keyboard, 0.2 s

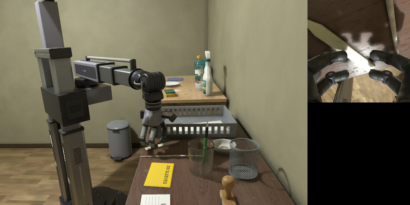R -19 388 789, -3 100 3, -43 1 -90, 34, tips 18 -25 130, 18 25 131, -18 25 130, -18 -25 130. Camera 402, -1 27 96, 100 6 0

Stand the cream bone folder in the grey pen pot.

> a2 s1 q14 l1 x1
